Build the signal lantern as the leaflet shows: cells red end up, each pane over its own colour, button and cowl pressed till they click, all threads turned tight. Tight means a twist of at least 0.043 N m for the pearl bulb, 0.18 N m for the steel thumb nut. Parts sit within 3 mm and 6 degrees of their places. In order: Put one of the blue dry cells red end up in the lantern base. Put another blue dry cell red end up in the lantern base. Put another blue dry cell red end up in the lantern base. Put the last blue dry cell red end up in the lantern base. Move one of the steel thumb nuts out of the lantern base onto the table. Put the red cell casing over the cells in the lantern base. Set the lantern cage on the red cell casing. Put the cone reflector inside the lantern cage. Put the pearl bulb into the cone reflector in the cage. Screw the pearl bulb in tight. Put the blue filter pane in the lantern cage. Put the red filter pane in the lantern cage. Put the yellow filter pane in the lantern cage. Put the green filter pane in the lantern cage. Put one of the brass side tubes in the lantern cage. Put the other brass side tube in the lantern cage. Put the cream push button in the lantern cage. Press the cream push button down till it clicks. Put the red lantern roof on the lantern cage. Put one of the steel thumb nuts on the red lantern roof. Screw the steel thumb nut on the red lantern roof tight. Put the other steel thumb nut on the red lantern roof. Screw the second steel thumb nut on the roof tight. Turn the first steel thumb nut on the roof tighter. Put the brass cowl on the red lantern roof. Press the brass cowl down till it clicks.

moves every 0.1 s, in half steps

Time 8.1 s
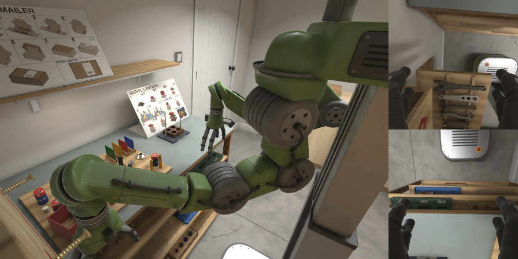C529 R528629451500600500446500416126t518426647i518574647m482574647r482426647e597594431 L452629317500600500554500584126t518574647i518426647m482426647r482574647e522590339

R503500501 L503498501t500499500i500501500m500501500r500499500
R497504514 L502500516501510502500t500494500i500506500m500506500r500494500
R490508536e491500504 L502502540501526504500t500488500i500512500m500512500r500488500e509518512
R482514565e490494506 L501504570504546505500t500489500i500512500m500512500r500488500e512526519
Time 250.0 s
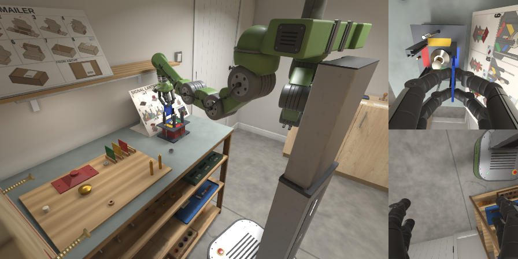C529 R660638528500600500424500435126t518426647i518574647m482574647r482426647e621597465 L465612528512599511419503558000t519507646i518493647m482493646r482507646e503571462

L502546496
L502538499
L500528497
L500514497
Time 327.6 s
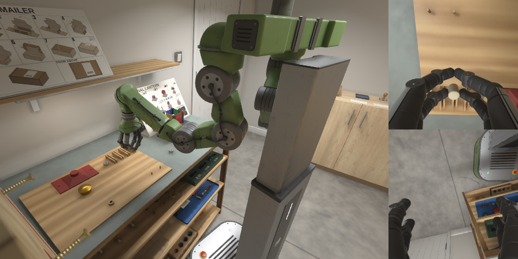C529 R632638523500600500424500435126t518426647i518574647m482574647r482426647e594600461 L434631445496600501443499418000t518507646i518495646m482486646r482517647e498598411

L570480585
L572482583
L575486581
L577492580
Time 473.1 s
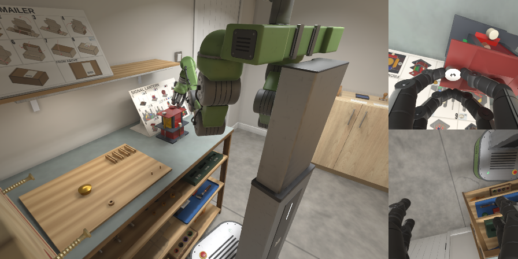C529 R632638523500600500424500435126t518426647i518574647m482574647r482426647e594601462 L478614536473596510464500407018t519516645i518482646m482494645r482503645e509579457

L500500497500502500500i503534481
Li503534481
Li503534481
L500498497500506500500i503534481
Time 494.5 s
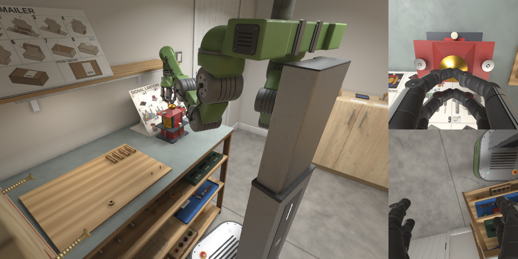C529 R632638523500600500424500435126t518426647i518574647m482574647r482426647e594601461 L468604523500600501443501418000t519504646i518494646m482495646r482505646e496566455

L502500499t500502498i500506495m500505495r500495495
L502492499t500522501i500478501m500477501r500523501
L501484494t500528501i500470501m500467501r500533501
L493480480504500505500t500526502i500469502
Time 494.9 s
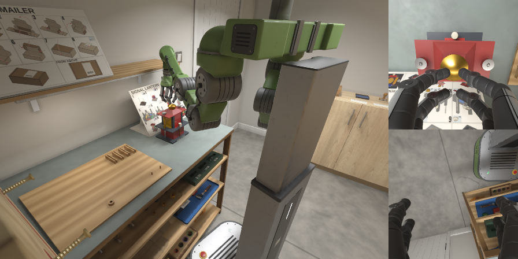C529 R632638524500600500424500435126t518426647i518574647m482574647r482426647e594601461 L468603523501600500443501418024t519521646i518481646m482480646r482520646e497564455

L482482463506500508500t500517500
L467490440509500515500
L450496422513498520500i500497500
L439500408514500522500
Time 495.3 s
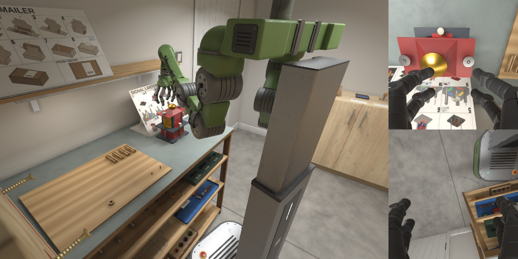C529 R632638523500600500424500435126t518426647i518574647m482574647r482426647e594600461 L462601513491599507443501418059t519538646i518463646m482462647r482538647e498569445

Re500498500 L439498403514500522500e509562423
L444496407513500520500
L454496417509498516500
L466492436506498511500
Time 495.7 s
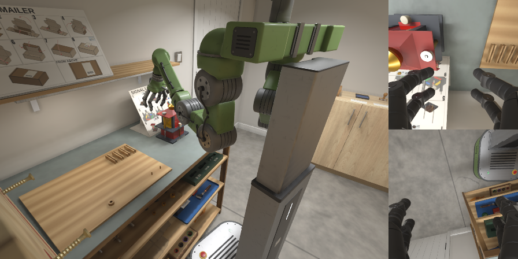C529 R632638523500600500424500435126t518426647i518574647m482574647r482426647e594600461 L450600495478596517443502418060t519538646i518462646m482462647r482538647e500580430

L479494456502500506500
L489496476
hold
hold
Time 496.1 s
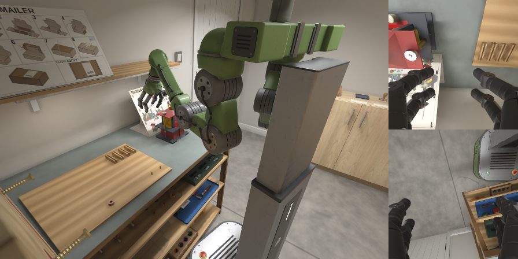C529 R632638523500600500424500435126t518426647i518574647m482574647r482426647e594600461 L447599489475595519443501418060t519538646i518462646m482462647r482538647e501582426

hold
L500498497
hold
hold
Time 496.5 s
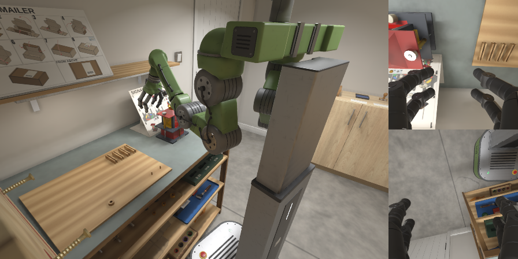C529 R632638523500600500424500435126t518426647i518574647m482574647r482426647e594600461 L446599489475595518443501418060t519538646i518462646m482462647r482538647e501582426

hold
hold
hold
hold
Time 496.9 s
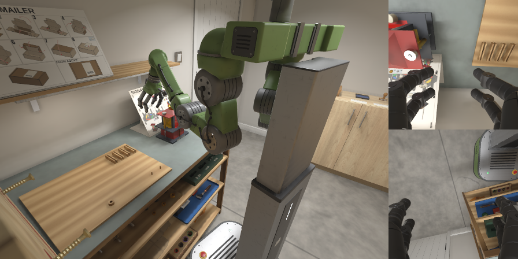C529 R632638523500600500424500435126t518426647i518574647m482574647r482426647e594600461 L446599489475595518443501418060t519538646i518462646m482462647r482538647e501582426

done
